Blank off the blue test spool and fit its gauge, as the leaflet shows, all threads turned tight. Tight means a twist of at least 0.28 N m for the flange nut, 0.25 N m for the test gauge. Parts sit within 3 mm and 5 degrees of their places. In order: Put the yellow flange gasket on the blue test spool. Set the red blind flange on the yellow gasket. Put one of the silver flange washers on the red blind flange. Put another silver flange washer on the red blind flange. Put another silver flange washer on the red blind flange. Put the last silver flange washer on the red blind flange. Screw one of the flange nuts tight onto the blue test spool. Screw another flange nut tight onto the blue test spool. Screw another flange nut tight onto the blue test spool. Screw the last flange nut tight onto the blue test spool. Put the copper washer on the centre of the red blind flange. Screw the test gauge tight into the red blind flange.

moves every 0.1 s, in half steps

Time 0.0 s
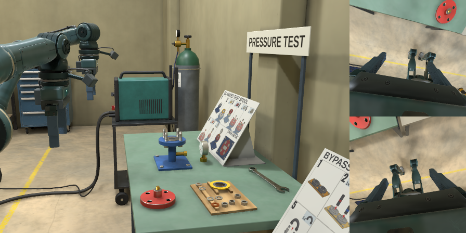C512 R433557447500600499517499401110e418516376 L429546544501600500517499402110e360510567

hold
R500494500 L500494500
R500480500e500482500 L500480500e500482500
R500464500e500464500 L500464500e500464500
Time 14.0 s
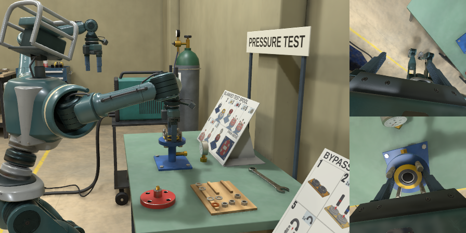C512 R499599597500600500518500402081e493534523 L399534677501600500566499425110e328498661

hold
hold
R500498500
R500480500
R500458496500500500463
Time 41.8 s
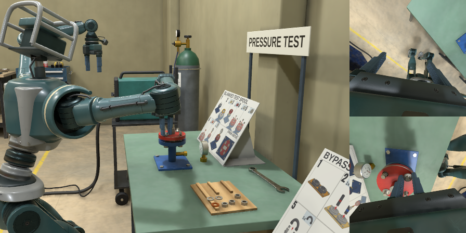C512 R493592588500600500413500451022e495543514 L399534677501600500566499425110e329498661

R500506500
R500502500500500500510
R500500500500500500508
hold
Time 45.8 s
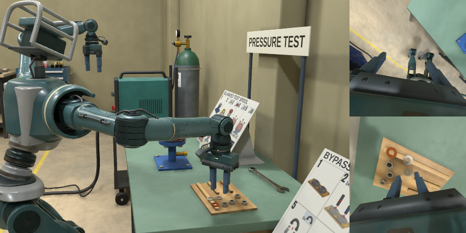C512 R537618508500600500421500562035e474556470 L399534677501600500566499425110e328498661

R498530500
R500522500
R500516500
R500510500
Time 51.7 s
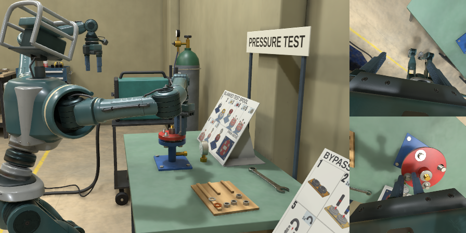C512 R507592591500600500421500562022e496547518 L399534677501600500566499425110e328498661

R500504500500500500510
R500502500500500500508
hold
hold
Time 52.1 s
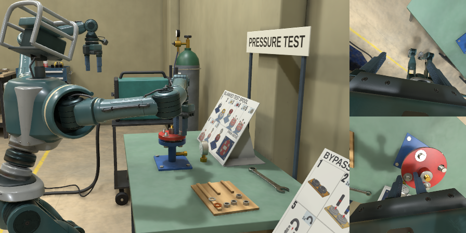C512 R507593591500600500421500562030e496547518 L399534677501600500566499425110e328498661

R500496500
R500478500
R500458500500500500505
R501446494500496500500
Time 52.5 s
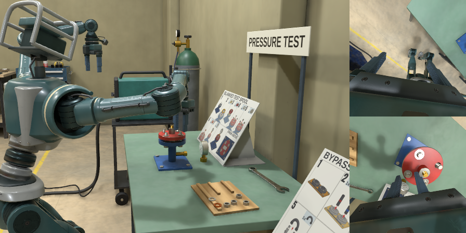C512 R508587591500600500421500562035e495545518 L399534677501600500566499425110e328498661

R504450484500490500500
R513476459500486500500
R520506432500484500500
R527528404500482500500
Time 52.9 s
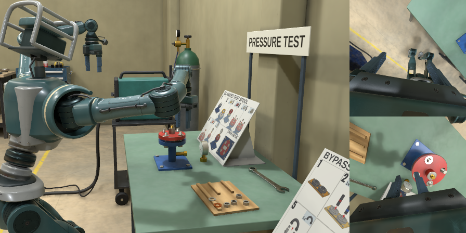C512 R510584580500600500415500553035e494544511 L399534677501600500566499425110e328498661

R531538385500480500500
R534542377498480500500
R534542377498482500500
R534542375498482500500
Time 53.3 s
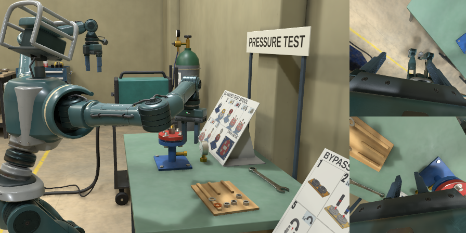C512 R517592555500600500409500541035e488551490 L399534677501600500566499425110e328498661

R534540377500482500500
R536540377500482500500
R536540377498482500500
R534540377498480498500
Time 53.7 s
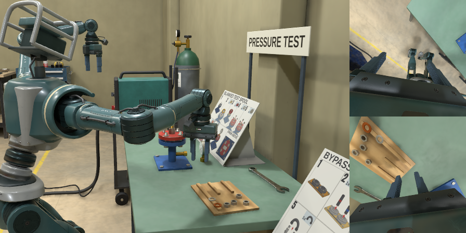C512 R524601528500600500404500528035e477555473 L399534677501600500566499425110e328498661

R534542379500480498500
R533540385500482500500
R531540391498482500500
R521538422498484500500
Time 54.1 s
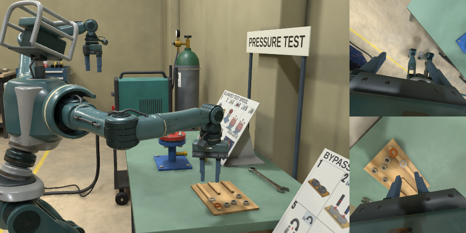C512 R530609505500600500401500515035e468556465 L399534677501600500566499425110e328498661

R511534453500488500500e487508490 Le500500500
R506520483
R502506496
hold
hold
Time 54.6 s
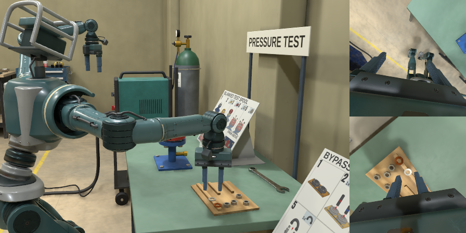C512 R531613501500600500401500511035e466557463 L399534677501600500566499425110e328498661

hold
hold
R500500502
hold
R500500502
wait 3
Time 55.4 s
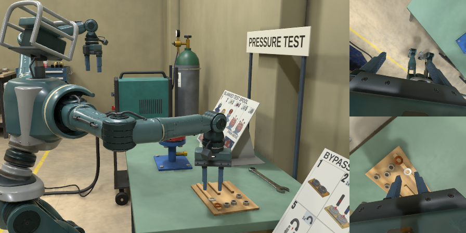C512 R531613501500600500401500511035e466557463 L399534677501600500566499425110e328498661

R500516500
R500530498
R500534498
R500530500
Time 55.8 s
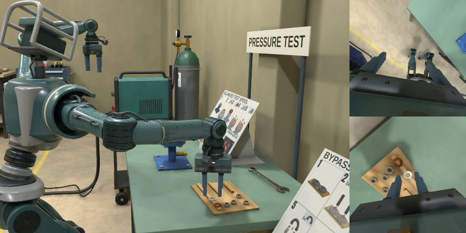C512 R531619501500600500401500511035e467557463 L399534677501600500566499425110e328498661

R500522500
R500516500
R500510500
hold
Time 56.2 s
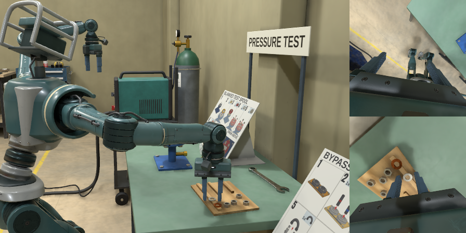C512 R531622501500600500401500511035e467557464 L399534677501600500566499425110e328498661

hold
R500500500500500500481
hold
hold
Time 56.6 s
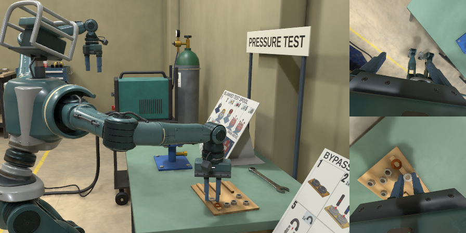C512 R531622501500600500401500511022e467557464 L399534677501600500566499425110e328498661

hold
hold
hold
R498480502
R495458511
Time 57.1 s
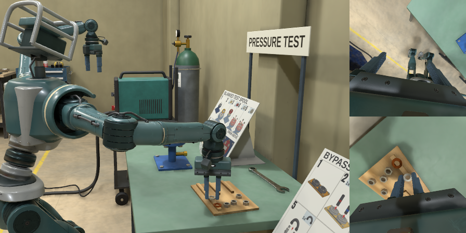C512 R531619501500600500401500511021e467557464 L399534677501600500566499425110e328498661

R483446542
R469444575
R458446602
R450450617
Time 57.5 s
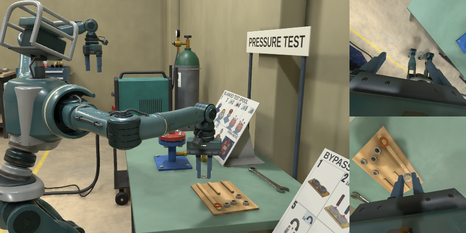C512 R524608518500600500401500511021e469556466 L399534677501600500566499425110e328498661

R448454621
R448454623
R450454623
R448452625e554478575
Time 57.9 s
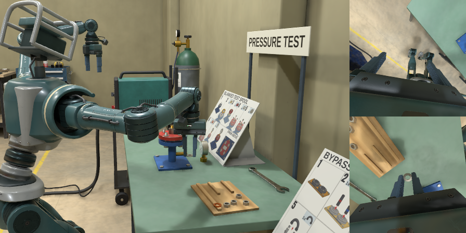C512 R514598544500600500401500511021e479554476 L399534677501600500566500425110e328498661

R448452621e553472583
R448452621e550470592
R448454623e545470600
R450456621e536464605
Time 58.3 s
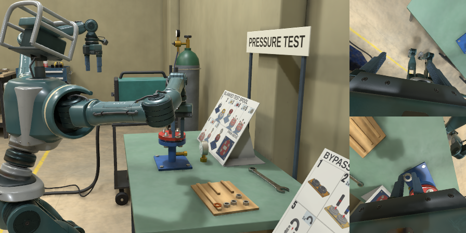C512 R503588570500600500401501511021e490548495 L399534677501600500566500425110e328498661

R450458625
R448464623
R451480615
R456496604
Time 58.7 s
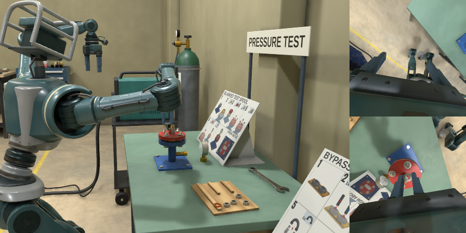C512 R493582596501600499401501511021e495542520 L399534677501600500566500425110e328498661

R472514573
R486526537
R494522513502500502500
hold
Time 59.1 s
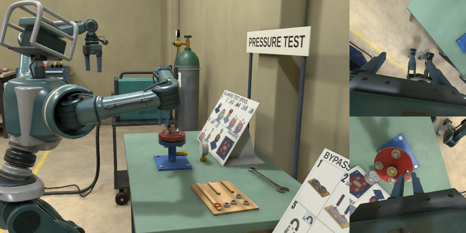C512 R490586603500600500401500511021e495542530 L399534677501600500566500425110e328498661

hold
hold
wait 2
R502500498
hold
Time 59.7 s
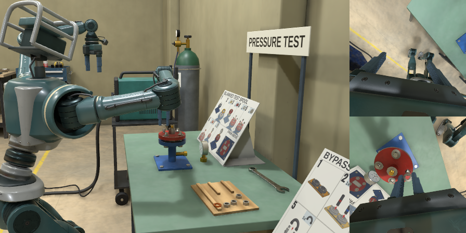C512 R490585603500600500401500511021e495542529 L399534677501600500566499425110e328498661

hold
hold
R500506500
R500512500
R500516500
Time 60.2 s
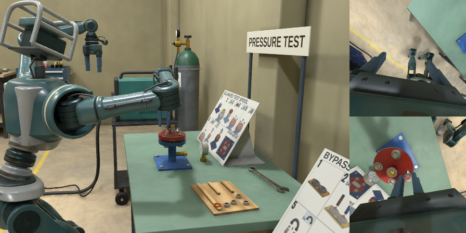C512 R490587603500600500401500511021e495543529 L399534677501600500566499425110e328498661

R500516500
R500514500
R500510500
R500508500
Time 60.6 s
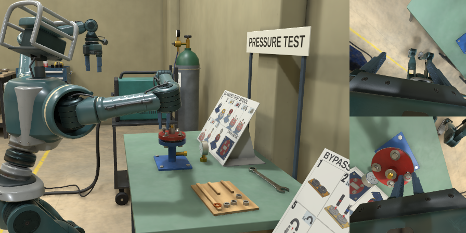C512 R490590603500600500401500511021e495544529 L399534677501600500566499425110e328498661

hold
R500504500
hold
R500502500
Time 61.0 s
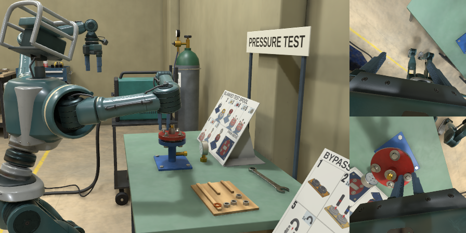C512 R490590603500600500401500511021e496545529 L399534677501600500566499425110e328498661

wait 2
R500506500
R500510500
R500512498
R500508498
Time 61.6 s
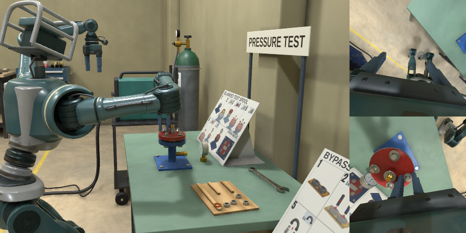C512 R490592603500600500401500511021e496546529 L399534677501600500566499425110e328498661

R500506500
R500504500500500500510
R500502500500500500509
hold
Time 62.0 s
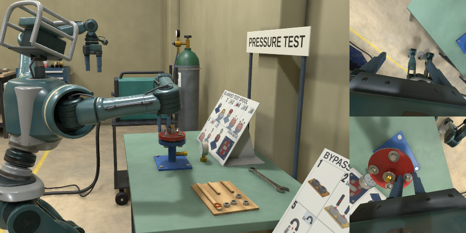C512 R490593603500600500401500511030e496546529 L399534677501600500566499425110e328498661

hold
R502498500
R502480500
R500458498
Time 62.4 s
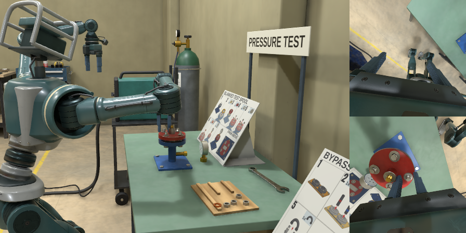C512 R490591603500600500401500511030e496545529 L399534677501600500566499425110e328498661

R503434494500494500500e494464499
R508424487500488500500
R524438465500482498500
R543466440500478498500
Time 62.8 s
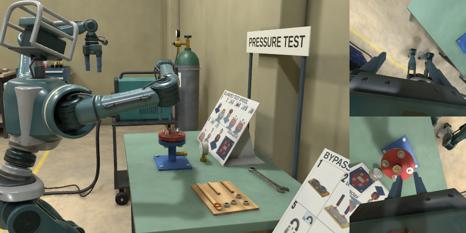C512 R492578599500600500400500504030e495539526 L399534678501600500566499425110e328498661

R560492414500476500500
R570508399498476500500
R575524392498476500500
R575536394500476500500
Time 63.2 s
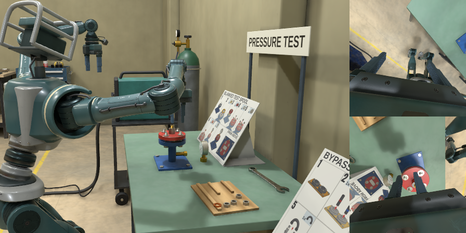C512 R506578579500600500401500486030e494543508 L399534677501600500566499425110e328498661

R574542396500476500500
R572542398500476498500
R572542398498476498500
R574542398498476498500
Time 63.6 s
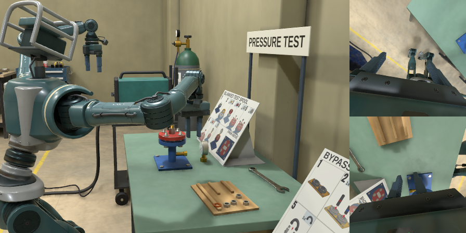C512 R521587557500600500405500469030e489550492 L399534677501600500566499425110e328498661

R574542396498476500500e474512449
R572542398500478500500e477508457
R572540396500476498500
R572542398500476498500
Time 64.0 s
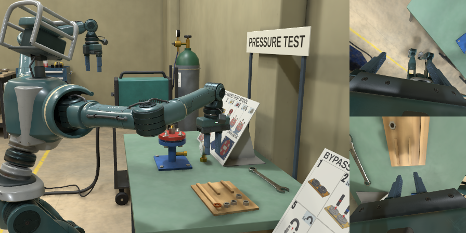C512 R536596535500600500411500453030e484552482 L399533677501600500566499425110e328498661

R572542398498476498500
R570542401498476498500
R562546414498476500500
R548550435500476500500
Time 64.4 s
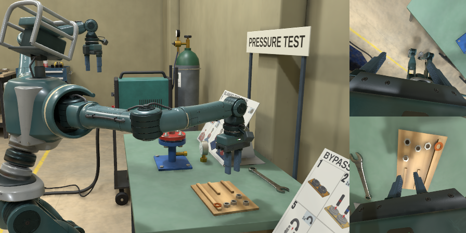C512 R550606514500600500421500439030e483554481 L399534677501600500566499425110e328498661

R526552463500480498500
R510548485500486498500
R502530498498492500500
hold
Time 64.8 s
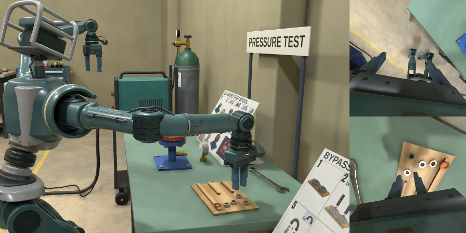C512 R554615509500600500428500431030e484556482 L399534677501600500566499425110e328498661

hold
hold
hold
R500512502
R500526502500498500500
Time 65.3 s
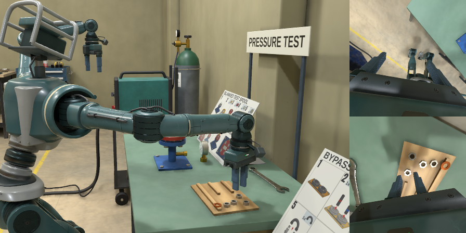C512 R554616509500600500428500431030e484557482 L399534677501600500566499425110e328498661

R500532502500496500500
R500528500
R500522500
R500516500
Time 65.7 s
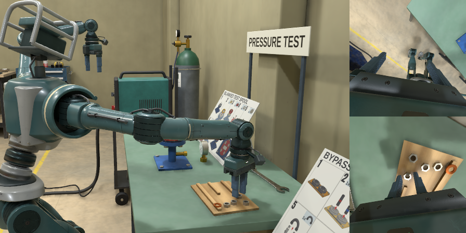C512 R554622509500600500429500429030e484558483 L399534677501600500566499425110e328498661

R500510500
R500506500
hold
hold
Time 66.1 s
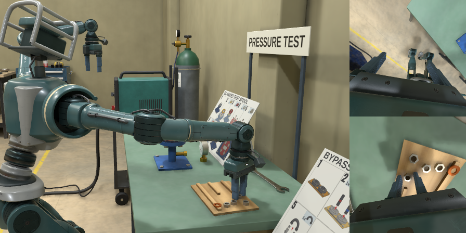C512 R554623509500600500429500429030e484558483 L399534677501600500566499425110e328498661

R500500500500500500479
hold
hold
hold
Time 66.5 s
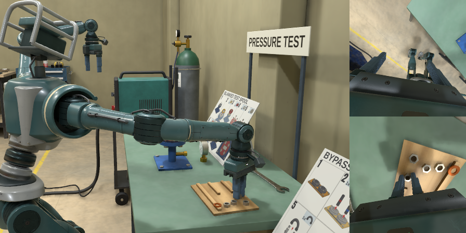C512 R554623509500600500429500429018e484558483 L399534677501600500566499425110e328498661

hold
hold
R498478502
R495458511500498500500
R479446540500492500500
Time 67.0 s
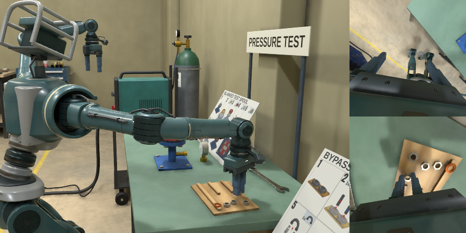C512 R553619510500600500430500429018e484557482 L399534677501600500566499425110e328498661

R464444572500484500500
R449446597500478500500e502484504 Le500500498
R441450610502472500500e509484513
R438454616500470502500e515488526
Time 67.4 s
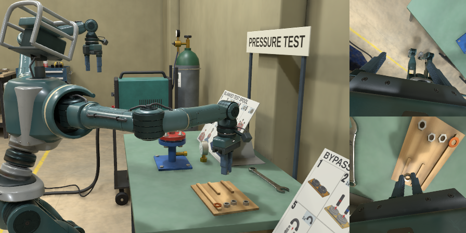C512 R544608529501600500441500419018e484554483 L399534677501600500566499425110e328498661

R438454618500470502500e520488536
R438454618500470500500e523484545
R438452616502468500500
R438454618500468502500
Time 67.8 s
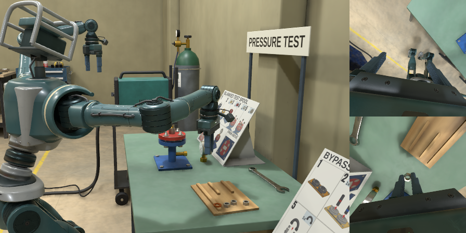C512 R531598553501600500461500408018e489551492 L399534677501600500566499425110e329498661

R440454618500470502500
R440454616500470500500
R438454616502470500500
R439456614502470500500
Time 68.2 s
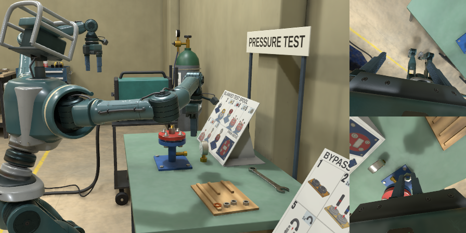C512 R519588579500600500482500402018e494547509 L399534677501600500566499425110e329498661

R441458614500470500500e507468599
R443468608500468500500
R451484593500470500500
R466506565502476500500
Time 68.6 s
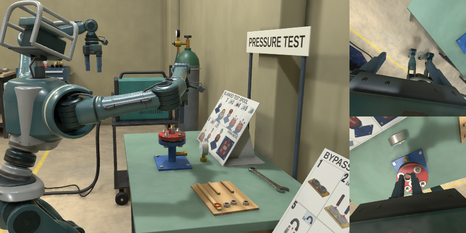C512 R507581601500600499505499400018e495542529 L399534678501600500566499425110e328498661

R482524536502484500500
R494522513502492500500
R498510504500496500500
hold
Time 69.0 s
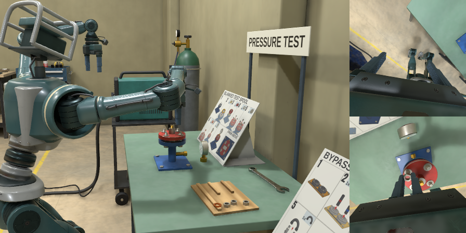C512 R505585606500600500513500401018e495544533 L399534677501600500566499425110e328498661

hold
R500506498
R500512496
R500514498
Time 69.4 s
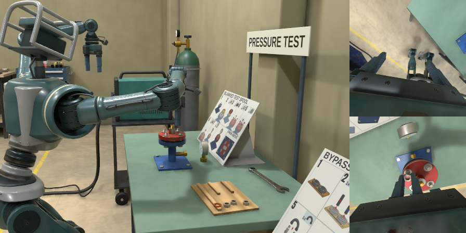C512 R505586606500600500513500401018e495544533 L399534677501600500566499425110e328498661

R500514500
R500512500
R500510498
R500508500
